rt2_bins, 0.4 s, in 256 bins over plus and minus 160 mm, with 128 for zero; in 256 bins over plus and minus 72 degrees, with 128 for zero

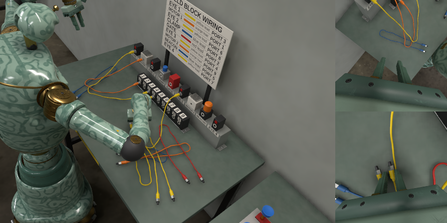R 422 -258 869, 11 21 -97, 89 -46 0, 20. L 412 311 1115, 16 -30 -94, -89 -45 -1, 32. Base. Camera -125 -1019 1937, 49 51 -71, 79 -60 12

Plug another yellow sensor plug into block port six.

0 126 129 122 128 128 128 209 128 128 128 128 128 128 182 128 128 128
